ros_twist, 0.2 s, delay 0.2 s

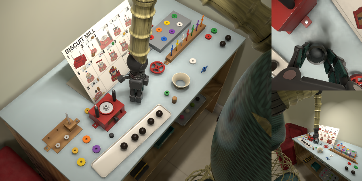R 623 -124 828, 0 0 -100, 43 -90 0, 57. Base. Camera 146 552 2062, 33 -46 -83, -81 -58 0

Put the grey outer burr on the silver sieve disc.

twist: {linear: {x: -0.001, y: 0.006, z: 0.142}, angular: {x: 0.00, y: 0.00, z: 0.00}}
gripper: {position: 0.047}
cmd_vel: {linear: {x: 0.000, y: 0.000}, angular: {z: 0.00}}
